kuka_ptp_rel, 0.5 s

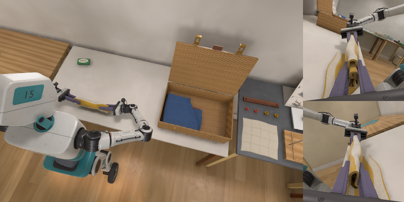R joints 48 58 -87 89 -15 57 -91, 376 -102 94, -7 98 -18, 86 -3 -51, 20. L joints 44 52 -80 85 -22 59 -85, 383 79 93, -13 -98 -17, -86 2 51, 19. Torso joints 386. Base. Camera -125 -568 1412, 43 7 -90, 21 -98 3

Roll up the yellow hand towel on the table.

R: PTP_REL {A1 1.79, A2 -1.54, A3 -2.37, A4 -3.40, A5 6.30, A6 4.26, A7 16.54}
R: GRIP(17.2)
L: PTP_REL {A1 1.53, A2 -1.57, A3 -1.71, A4 -3.58, A5 6.14, A6 3.91, A7 16.31}
L: GRIP(15.9)
